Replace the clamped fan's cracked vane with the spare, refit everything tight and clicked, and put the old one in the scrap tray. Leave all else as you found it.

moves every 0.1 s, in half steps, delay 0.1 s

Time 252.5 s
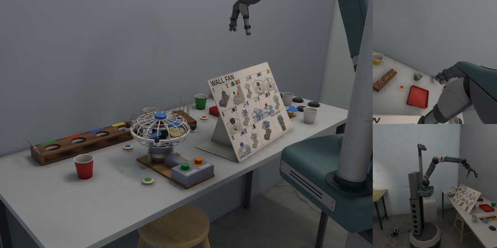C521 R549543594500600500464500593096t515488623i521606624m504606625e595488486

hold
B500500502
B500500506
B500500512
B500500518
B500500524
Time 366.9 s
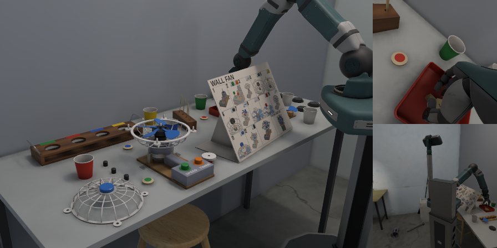C521 R548634644514596475438529573010t517529606i518565608m507544574e600505603

R543426526500512502500
R569438540503520504500
R585456551503524504500
R594472556502526502500
R598482559502526502500
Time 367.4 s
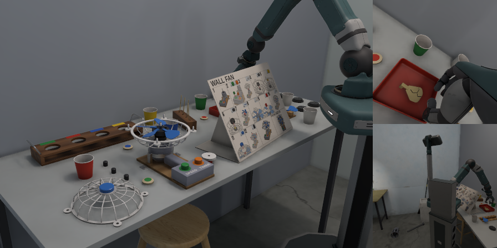C521 R565619655507596474452526584010t517529606i518565608m507544574e614495600

R600484559505528503500
R602488557507528505500
R604492555509528505500
R607498552511528504500
R609502550513528506500
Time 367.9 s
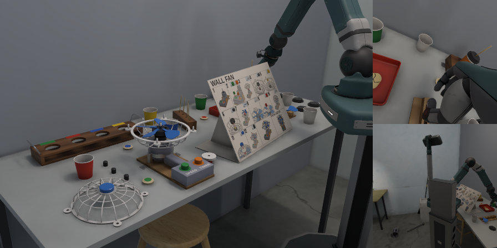C521 R592617670496598480475518595010t517529606i518565608m507544574e627492602

R609506548515528506500
R608506546515528506500
R606508542515528504500
R597508537515526504500
R580506532512520502500
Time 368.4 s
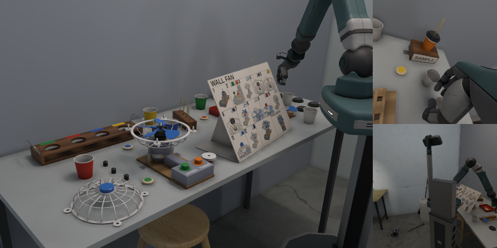C521 R618618681487599496500504600010t517529606i518565608m507544574e637492606

R563504525508514501500
R539504514506508499500
hold
hold
R502500500500500500500
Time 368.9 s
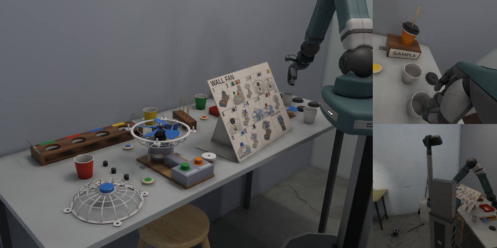C521 R627619685487599501507500600010t517529606i518565608m507544574e640493608

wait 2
B499500502
B494500508
B487500519
R500498500 B480499531
B473499541
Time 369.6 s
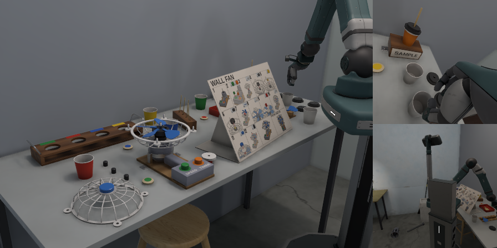C521 R625619683487599501503500600010t517529606i518565608m507544574e643493607

B466499549
R500500500 B461498558
B457497567
B452497571
B450497573
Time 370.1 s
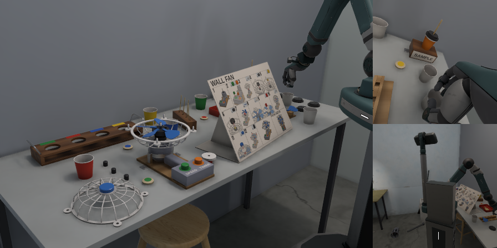C521 R619619673487599498481500598010t517529606i518565608m507544574e654493602

R502500500 B449496577
B448496579
B449496576
R500500500 B451497573
B454497568
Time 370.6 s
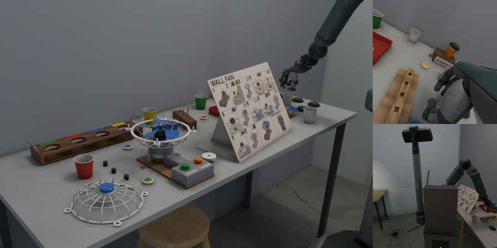C521 R616619659488599494453500589010t517529606i518565608m507544574e670493600

B459497562
B463498556
B469498545
R499500502 B476498536
B483499526
